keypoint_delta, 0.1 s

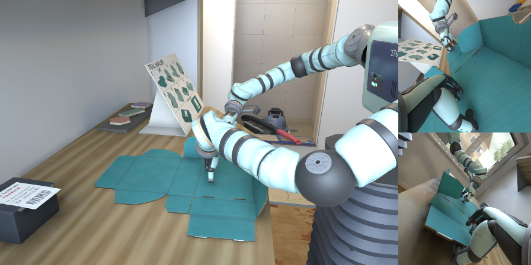R 97 399 973, -14 95 -27, -44 -31 -84, 25, tips 13 13 90, 13 66 92, 6 36 63. L 35 417 753, -1 100 -1, 3 -1 -100, 24, tips 12 -14 90, 14 -64 90, 5 -37 61. Base. Camera 416, 0 35 94, 100 0 0

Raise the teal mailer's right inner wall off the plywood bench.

R499498500498498497502501504t501500500i500500500m500500500 L500512501501499497501499506t501500500i500499502m500500500 B500500500
